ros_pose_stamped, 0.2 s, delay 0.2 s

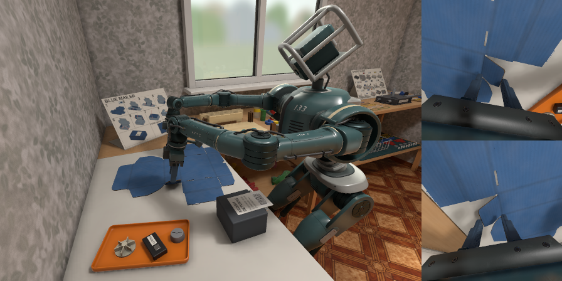R 621 -236 63, 22 10 -97, -8 99 9, 41. L 596 52 62, 21 -5 -98, -8 99 -7, 41. Base. Camera 536 751 495, -12 -91 -40, -99 14 -3
right_pose: {position: {x: 0.6215, y: -0.2361, z: 0.0635}, orientation: {x: -0.033, y: 0.992, z: 0.047, w: 0.114}}
right_gripper: {position: 0.0415}
left_pose: {position: {x: 0.5962, y: 0.0522, z: 0.0623}, orientation: {x: -0.046, y: 0.993, z: -0.030, w: 0.102}}
left_gripper: {position: 0.0412}
base: {forward: 0.0000, left: 0.0000, turn_left: 0.000}

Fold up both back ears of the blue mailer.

right_pose: {position: {x: 0.6175, y: -0.1840, z: 0.0774}, orientation: {x: -0.033, y: 0.989, z: 0.094, w: 0.111}}
right_gripper: {position: 0.0404}
left_pose: {position: {x: 0.5997, y: 0.0008, z: 0.0773}, orientation: {x: -0.047, y: 0.991, z: -0.074, w: 0.103}}
left_gripper: {position: 0.0402}
